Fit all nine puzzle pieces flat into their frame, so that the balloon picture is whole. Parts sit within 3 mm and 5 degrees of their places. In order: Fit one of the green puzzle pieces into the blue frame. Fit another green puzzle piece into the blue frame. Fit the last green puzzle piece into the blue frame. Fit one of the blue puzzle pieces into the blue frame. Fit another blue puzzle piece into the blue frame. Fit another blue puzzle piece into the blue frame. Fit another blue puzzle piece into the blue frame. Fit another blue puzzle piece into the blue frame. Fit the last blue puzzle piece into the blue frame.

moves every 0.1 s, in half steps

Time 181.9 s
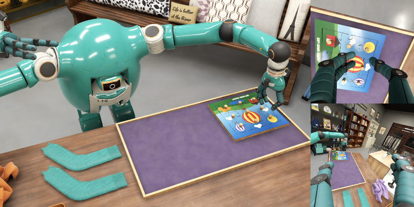C541 R421609439598513487493464407126t500425646i512574647m488574647e326666452 L607693478509600501549497413030t500524645i512477647m488477647e576650545

L426426535494500473500
L421428538493500475500
L425434537492500477500
L430440535494500480500
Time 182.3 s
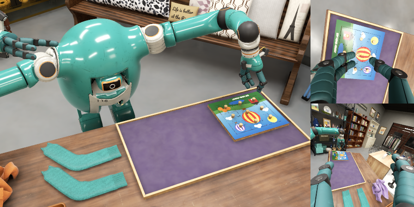C541 R421609439598513487493464407126t500425646i512574647m488574647e326666452 L592677485529596496547482414030t500524645i512477647m488477647e575643559

L442452529496500485500
L459466519496500489500
L478482510498500495500
L491492505
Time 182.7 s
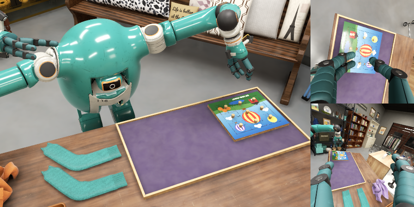C541 R421609439598513487493464407126t500425646i512574647m488574647e326666452 L583669490538592493545474414030t500524645i512477647m488477647e574641563

hold
hold
hold
hold
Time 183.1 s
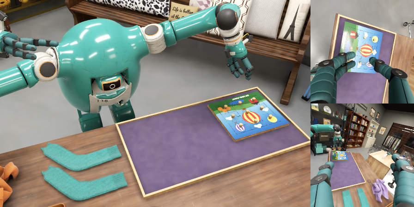C541 R421609439598513487493464407126t500425646i512574647m488574647e326666452 L582669490538592493545475414030t500524645i512477647m488477647e574641563

hold
hold
hold
hold
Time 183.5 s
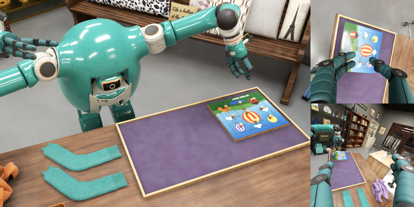C541 R421609439598513487493464407126t500425646i512574647m488574647e326666452 L582669490538592493545475414030t500524645i512477647m488477647e574641563

done
